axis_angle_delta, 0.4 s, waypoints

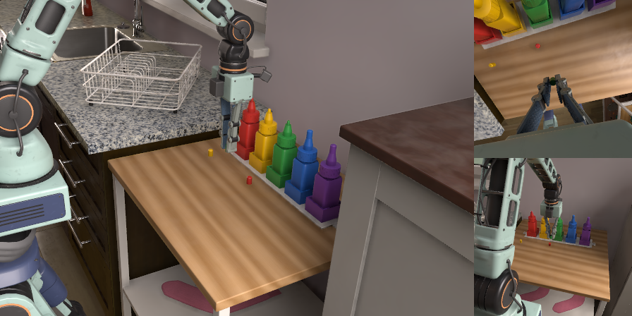R 503 -33 153, -1 0 -100, 0 -100 0, 14. Base. Camera -85 -1015 700, 47 75 -46, 86 -51 5

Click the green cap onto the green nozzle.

position: 11.0 -0.3 5.3; rotation: -0.02 -1.00 -0.09 0.4; gripper: 0.0
base: 0.0 0.0 0.0
